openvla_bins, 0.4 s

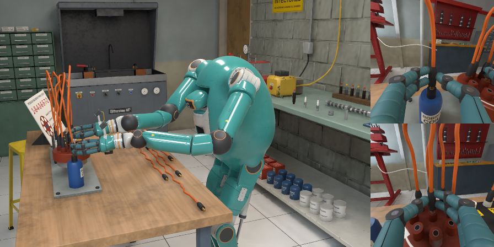R -458 47 1580, -96 21 -20, -25 -25 94, 9, tips 0 -15 145, 12 11 146, -12 12 146. L -405 88 1432, -99 13 -6, -9 -27 96, 10, tips 0 15 144, 12 -12 146, -12 -13 145. Base. Camera 595, -1 -97 -25

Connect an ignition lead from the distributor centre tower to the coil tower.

128 131 128 128 128 128 0 128 134 124 128 124 125 128 124 125 129 131 129 128 128 128 0 128 122 124 128 132 125 128 133 125 128 128 128
